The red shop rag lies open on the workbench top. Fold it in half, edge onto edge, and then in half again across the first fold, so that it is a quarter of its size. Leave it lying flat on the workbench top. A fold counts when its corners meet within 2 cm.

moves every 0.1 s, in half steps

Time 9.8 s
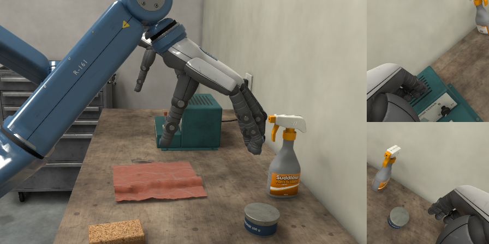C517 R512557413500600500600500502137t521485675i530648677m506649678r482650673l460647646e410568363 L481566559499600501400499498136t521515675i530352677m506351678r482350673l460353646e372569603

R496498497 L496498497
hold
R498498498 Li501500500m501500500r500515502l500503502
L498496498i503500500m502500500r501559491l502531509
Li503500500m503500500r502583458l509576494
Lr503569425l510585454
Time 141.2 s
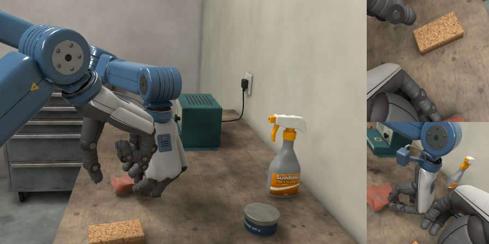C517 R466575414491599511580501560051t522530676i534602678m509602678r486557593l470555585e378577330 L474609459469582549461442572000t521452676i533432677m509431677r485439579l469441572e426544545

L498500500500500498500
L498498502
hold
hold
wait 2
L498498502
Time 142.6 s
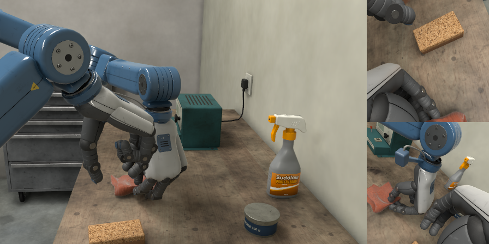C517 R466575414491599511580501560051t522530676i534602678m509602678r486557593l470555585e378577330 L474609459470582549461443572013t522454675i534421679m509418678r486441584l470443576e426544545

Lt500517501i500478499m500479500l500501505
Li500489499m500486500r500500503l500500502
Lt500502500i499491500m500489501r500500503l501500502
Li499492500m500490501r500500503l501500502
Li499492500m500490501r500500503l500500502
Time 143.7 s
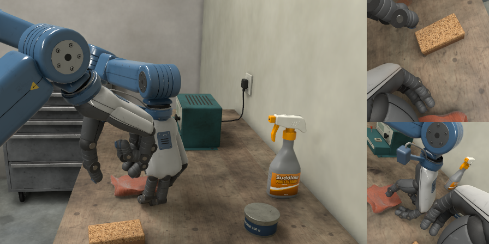C517 R466575414491599511580501560051t522530676i534602678m509602678r486557593l470555585e378577330 L475607458470582548460443572053t521470677i533397678m509396678r486443594l470445584e426543545

L507450477491502495500i501494501m500492502
L504430488480498487500i501500500m500499500e499484536
L497428506467492479500i500504499m499506499
L492442529465478477500i500505499m500508499
L489464549473462478500m500506499
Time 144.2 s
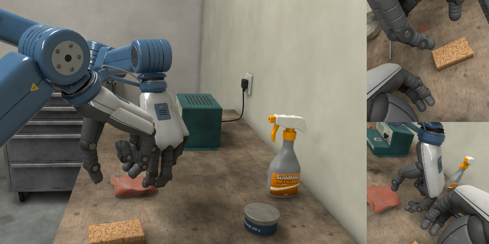C517 R466575414491599511580501560051t522530676i534602678m509602678r486557593l470555585e378577330 L476594456480593529449464579054t521470677i534395678m509394678r486443594l470445585e423542558

L491482563480450481500
L490492569486446484500
L489500575486450484500
L486512581484458484500
L486518581484466484500
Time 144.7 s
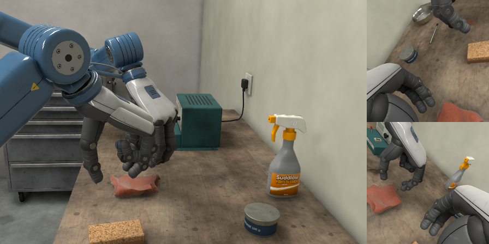C517 R466575414491599511580501560051t522530676i534602678m509602678r486557593l470555585e378577330 L475592473489599507416487553052t521470677i534396678m509397678r486443594l470445585e408550583

L486522571486474486500
L489520551490484488500e446514555
L493516533495490493500
L496508516499496496500
L497502504
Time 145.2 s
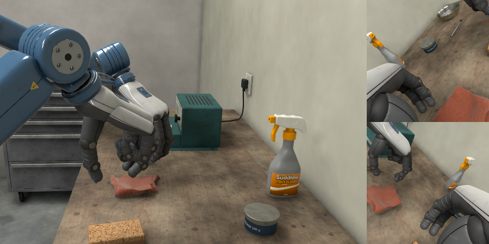C517 R466575414491599511580501560051t522530676i534602678m509602678r486557593l470555585e378577330 L473596484498600497409500541052t521470677i534396678m509397678r486443594l470445585e395553596

hold
hold
hold
Lt500501500i499498501m500501500
Lt500511502i498487503m499512495
Lt500526502i495474502m498531470
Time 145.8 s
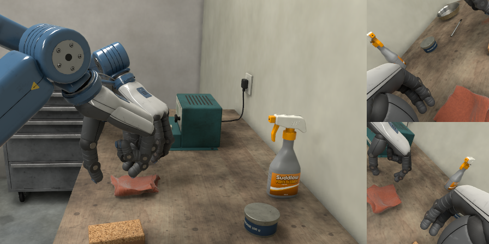C517 R466575414491599510580501560051t522530676i534602678m509602678r486557593l470555585e378577330 L473596485498600497409499541056t521473677i533392680m509400677r486443594l470445585e395553597

Lt500536500i493464499m499539442
Lt501528498i493475497m501526443
Lt500520496i492483495
Lm501500485
Li497492497m500499493
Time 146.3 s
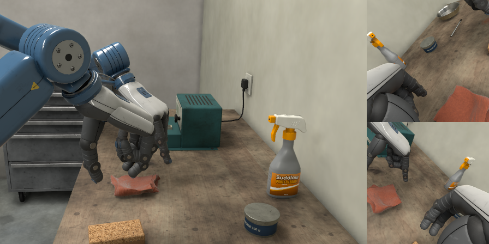C517 R466575414491599511580501560051t522530676i534602678m509602678r486557593l470555585e378577330 L473596485498600497409499541094t521514676i522358678m509439610r486443594l470445585e395553597

hold
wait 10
Lt500494501i500500501
L496500497t500490501i500503500
L496502497t500488501i500507500
L496504497t500489500i500509500
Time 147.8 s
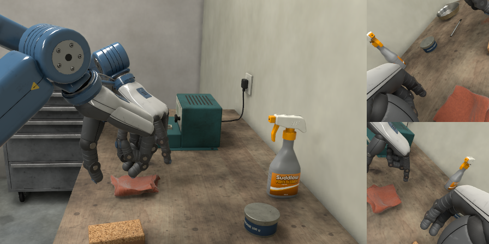C517 R466575414491599511580501560051t522530676i534602678m509602678r486557593l470555585e378577330 L473597485498600497409499541085t521505676i521361678m509438606r486443594l470445585e394553597

L496504497t500490500i500509500
L497504495500502498500t500490500i500510500
L497504495t500490500i500510500
L497506495502502500500t500489500i500511500
L496506497502502500500t500489500i500510500
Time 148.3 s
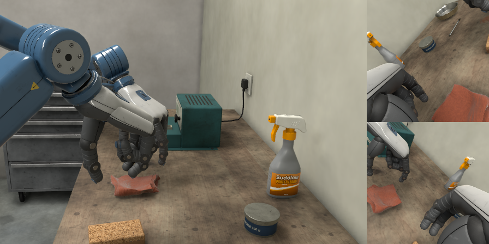C517 R466575414491599511580501560051t522530676i534602678m509602678r486557593l470555585e378577330 L473598484499600498409500542060t521489676i522377678m509438606r486443594l470445585e394554596

L497504495t500489500i500511500
L496504497500502498500t500489500i500510500
L495504495t500490500i500511500
L496504497500502498500t500501500i500502500m500500499
L497504495t500495499i500507499m500500497r500500498l500499498
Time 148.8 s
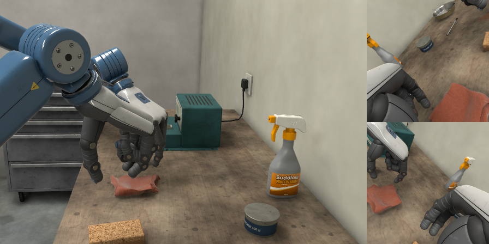C517 R466575414491599511580501560051t522530676i534602678m509602678r486557593l470555585e378577330 L472600484499600498410500544038t521475676i522392678m509438605r486443594l470445585e394555596

L496506497502502500500t500501500i500502500m501500500r500500501l501500500
L496506497t500496500i500503500m500500501r500500501l500500501
L496504497500502498500t500496500i500504500m500500501r500500499l501500500
L497504495500502498500t500499500i500501500m499500501r499500500l500500501
L496504497t500498500i500502500r499500500l501500500
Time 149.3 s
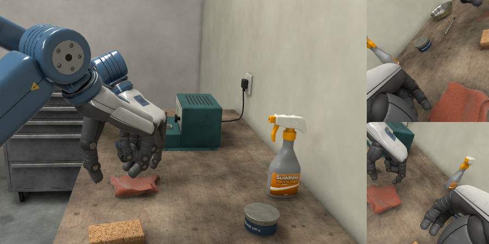C517 R466575414491599511580501560051t522530676i534602678m509602678r486557593l470555585e378577330 L472602484500600499411500546032t521471676i522397678m509438605r486443593l470444584e393555596

L497504495500502500500t500501500i500498500r500500501l500500501
L496504497
L496504497500502498500
L496504497502502498500
hold
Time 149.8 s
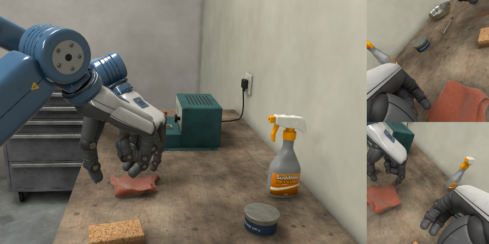C517 R466575414491599511580501560051t522530676i534602678m509602678r486557593l470555585e378577330 L472603484501600500412501547034t521472676i522395678m508438606r486443594l470444585e393556596

L497500495
hold
hold
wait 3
L499500496
hold
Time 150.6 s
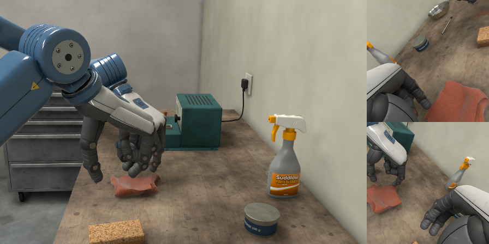C517 R466575414491599511580501560051t522530676i534602678m509602678r486557593l470555585e378577330 L471604483500600500412500547034t521472676i522395678m508438606r486443594l470444585e393556596

hold
hold
L498506500
L498524500
L498536502
L498534500
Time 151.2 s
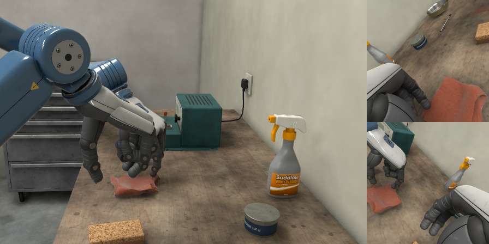C517 R466575414491599511580501560051t522530676i534602678m509602678r486557593l470555585e378577330 L471607483500600500412500547034t521472676i522395678m508438606r486443594l470444585e392558596

L500522500
L498514498
L498508500
L496506499i499500500
L496506499t500498500i499502500m500500499r500500499l500500499
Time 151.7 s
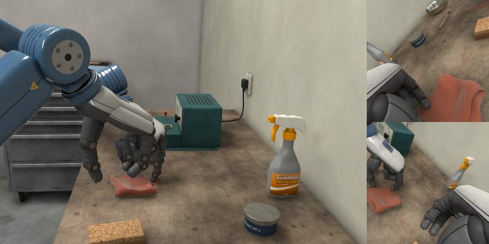C517 R466575414491599511580501560051t522530676i534602678m509602678r486557593l470555585e378577330 L472612483501600499412501547034t521472676i522395678m508438606r486443594l470444585e391559596

Lt500494500i500506500m500500496r500500497l501500497
Lt501490499i501510499m501501495r500500496l501499496
Lt501491499m501500495r500500496l501499496
Lm500500495r500500496l501499496
Lt500499500i500502500m500500495r500500496l501499497
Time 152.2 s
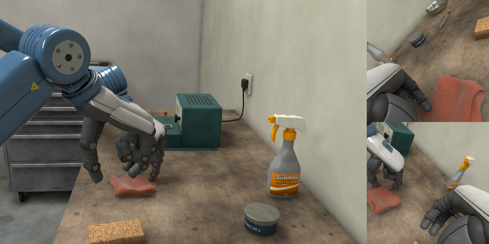C517 R466575414491599511580501560051t522530676i534602678m509602678r486557593l470555585e378577330 L472612483501600499412501547021t522462675i522403677m509438599r486443589l470443580e391560596

Lt500501501i500500501m500500496r500499496l500499497
Lt500502501i500499501m500499498
Lm500499501r500499499l500501500
L500504500500510502500t500497500i500504500m500500503r500499502l501501502
L506504501500524500500t500492499i500509499m500500501r499499500l501500500
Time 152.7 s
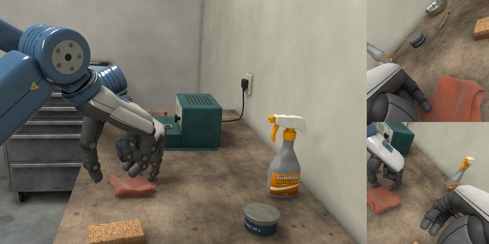C517 R466575414491599511580501560051t522530676i534602678m509602678r486557593l470555585e378577330 L472612483501600499413501549021t522463676i522403678m509438597r486442586l470443578e391559596

L510506501500534500500t500487497i501513497m500499497r499499497l500499498
L512504502500540500500t500489498m500500496l500499497
L512504502500540502500t500497499i501505499m500500496r500499496l500499497
L512502500500540502500t500503501i500499501m500499496r500499497l500499497
L510502499500540500500t499505502i499496502r500498498
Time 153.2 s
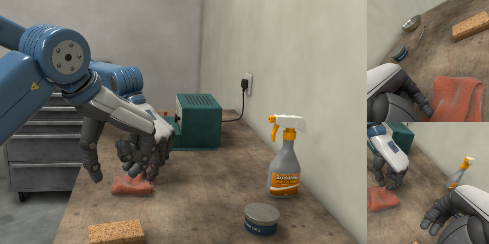C517 R466575414491599510580501560051t522530676i534602678m509602678r486557593l470555585e378577330 L475612484501600499434501575005t522452674i523415675m509437592r486441582l469442574e393553598

L510502497500540500500t499505502m500499501r500499500l501500500
L510504499500540500500i499495502m500501504r500500503l501501503
L510504499500540502500t499502501m500501506r500501504l501502504
L510504499500538502500t499502501m500501506r500502505l501502504
L508504499500536500500i499497501m500500505r500502504l501501504
